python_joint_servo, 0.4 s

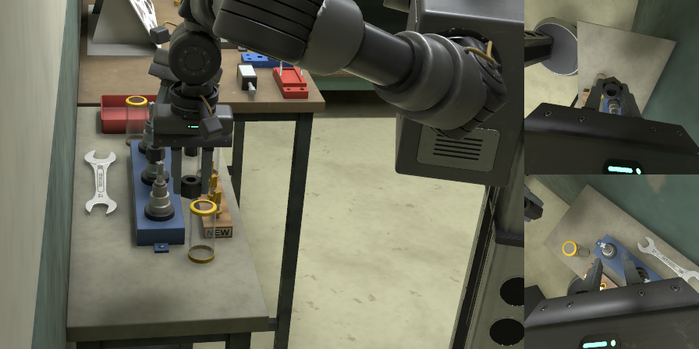R joints 98 3 -86 95 -64 -5 113, 513 125 180, 18 49 -85, 94 -35 0, 34. L joints 127 44 -121 126 -71 19 94, 433 302 177, 0 0 -100, 96 27 0, 29. Torso joints 730. Base. Camera 210 1352 786, 10 -87 -48, -99 -15 7
right.servo_j([1.705, 0.046, -1.509, 1.654, -1.121, -0.083, 1.980])
right.gripper.move(0.034)
left.servo_j([2.223, 0.762, -2.117, 2.204, -1.244, 0.330, 1.637])
left.gripper.move(0.029)
torso.move(0.730)
base.move(0.000, 0.000, 0.000)

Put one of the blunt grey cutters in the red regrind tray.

right.servo_j([1.673, -0.085, -1.558, 1.667, -1.120, -0.403, 2.376])
left.servo_j([2.223, 0.758, -2.116, 2.201, -1.244, 0.332, 1.638])
left.gripper.move(0.000)
